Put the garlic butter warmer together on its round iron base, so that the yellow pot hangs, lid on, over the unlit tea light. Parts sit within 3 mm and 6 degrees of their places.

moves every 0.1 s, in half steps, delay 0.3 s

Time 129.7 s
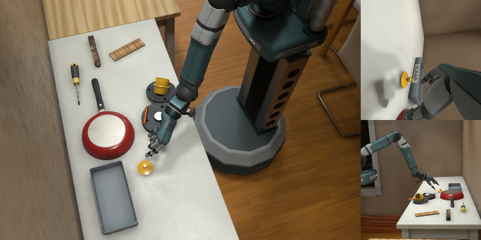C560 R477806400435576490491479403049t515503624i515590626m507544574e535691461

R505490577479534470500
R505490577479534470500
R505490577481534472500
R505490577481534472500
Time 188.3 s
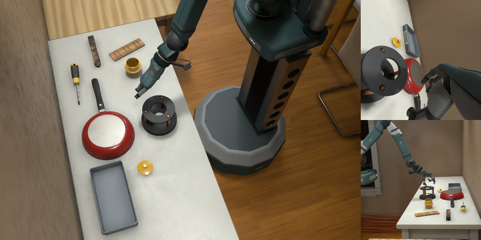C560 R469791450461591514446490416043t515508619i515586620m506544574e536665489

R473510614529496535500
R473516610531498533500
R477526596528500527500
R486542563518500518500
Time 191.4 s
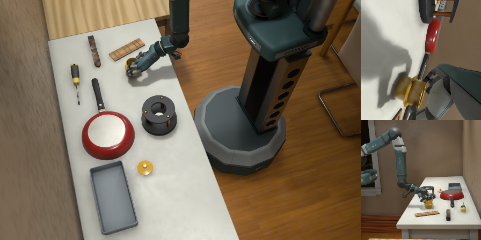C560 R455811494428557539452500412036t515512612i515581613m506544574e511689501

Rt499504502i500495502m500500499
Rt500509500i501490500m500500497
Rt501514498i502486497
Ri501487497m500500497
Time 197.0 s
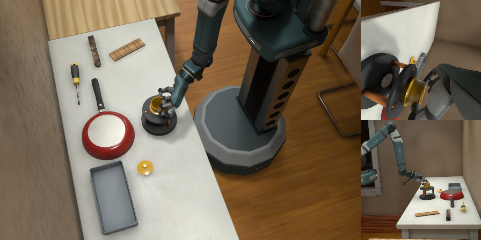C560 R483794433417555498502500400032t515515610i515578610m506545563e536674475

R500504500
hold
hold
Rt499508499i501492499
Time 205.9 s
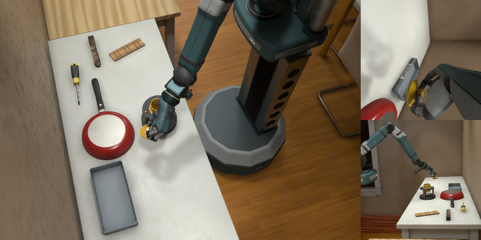C560 R475782402429571497504500400004t518531607i519557609m506544564e542673471

R517506600502512500500
R514526586502510500500
R508540561500508500500
R503544530
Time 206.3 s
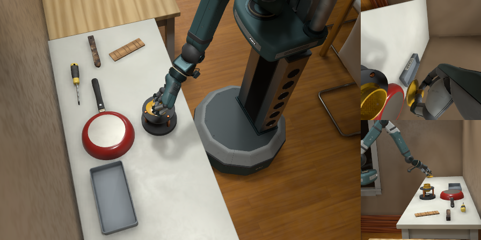C560 R480777422429570501497499400005t518531607i518557609m506545562e547662482

R499536510
R498518504
hold
hold
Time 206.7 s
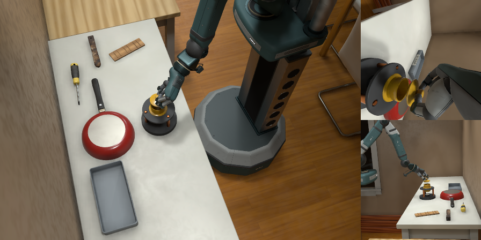C560 R482785433429571505493499400005t518531607i518557609m506545562e544663483

hold
R500502498500502496500
R500504498499504492500
R498506498499504492500
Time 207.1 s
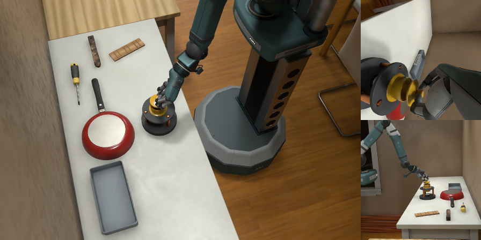C560 R482786433429570505493500400005t518531607i518557609m506545562e543665482

R498506498t498503498
R500506498
R502508500
R502510500
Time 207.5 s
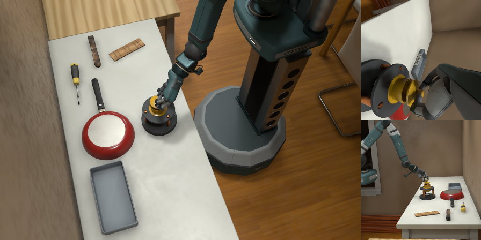C560 R482787433433574506490500400005t518531607i518557609m506545562e543665482

R500510500
R500508500
R500506500i502488493
R502502502
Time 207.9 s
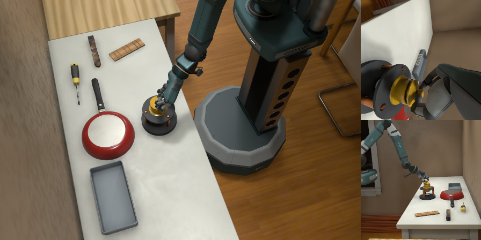C560 R482789433433574506490500400005t518531607i518557609m506545562e542666481

R502502502
R502502500
hold
R500502500
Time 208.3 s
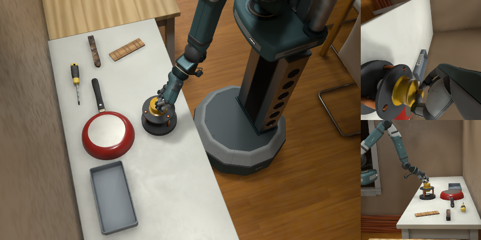C560 R482790433433574506490500400005t518531607i518557609m506545562e541667480

hold
hold
hold
R502498500
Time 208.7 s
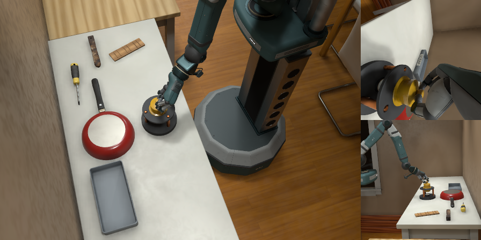C560 R482791433433574506490500400005t518531607i518557609m506545562e541667480

hold
R502498502
R502500502
hold
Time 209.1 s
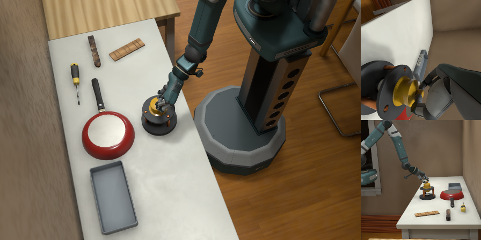C560 R482791433433574506491500400005t518531607i518557609m506545562e541667480

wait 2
Rt499501499i501494496
Rt501500500i500499500
Rt500498500i500502500
Rt500496500i500504500
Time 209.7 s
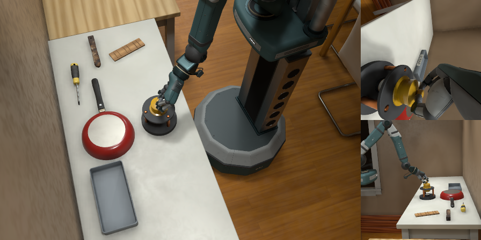C560 R483791433433574506491500400005t517531607i518557609m506545562e541667480

R500500500t499490499i499513498m500499503
Rt498488499i498516498m500499507
Rt499495499i499510498m500499509
Rt500501500m500499507
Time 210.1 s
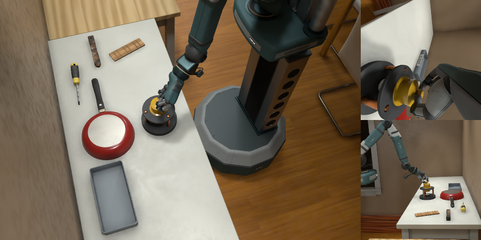C560 R483791433433574506491500400008t518529607i518559610m506545562e541667480

Ri500499500m500500505
hold
Rm500501502
hold
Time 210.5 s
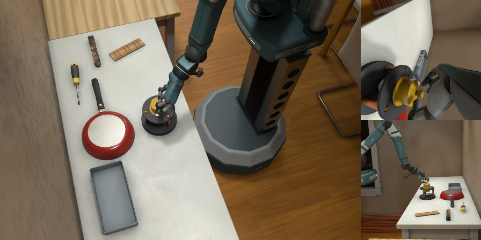C560 R483791433433574506491500400023t516520607i517573607m506543571e541667480

hold
R500496500
R500488500
R502478500
R502468500
R500460500
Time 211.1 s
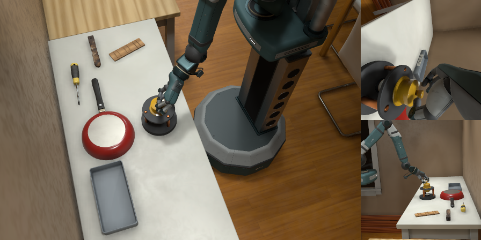C560 R483790433433574506491500400020t517523607i517572608m506544574e541667480

R500454504
R500454518500502500500
R503456534500506500500
R505472555500508500500
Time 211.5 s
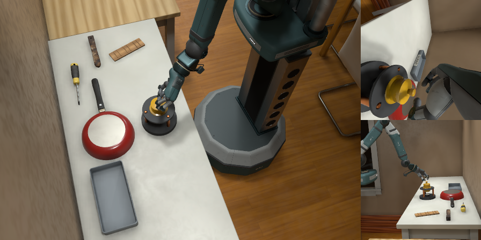C560 R483784433433574506491499400020t517523607i517572608m506544574e545663483

R507490573500512500500
R506500581500514500500
R506502581500514500500
R505502573502512500500
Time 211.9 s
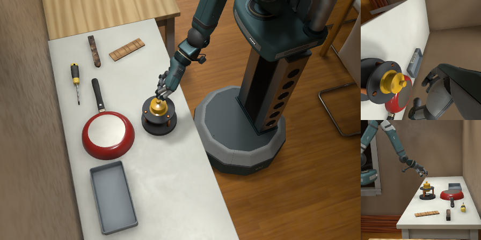C560 R484776439433574508487499401020t517523607i517572608m506544574e550656491

R502500558502512500500
R501500534
hold
R498500504
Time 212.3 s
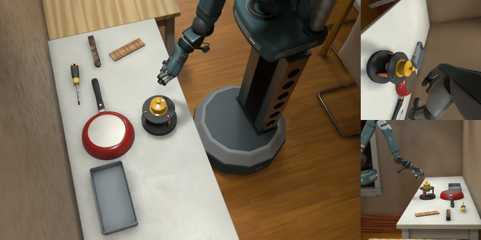C560 R486776456434574514478499402020t517523607i517572608m506544574e552654497

hold
hold
hold
hold
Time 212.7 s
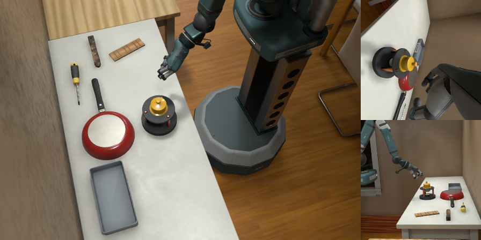C560 R486776460434574517475500403020t517523607i517572608m506544574e552653499

hold
hold
hold
hold
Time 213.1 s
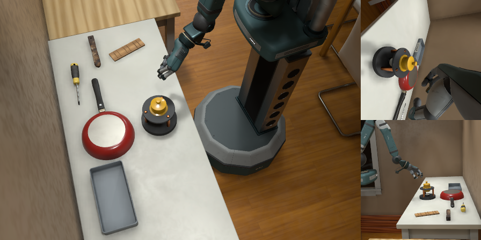C560 R486776460434574517475500403020t517523607i517572608m506544574e552653499

hold
hold
hold
hold
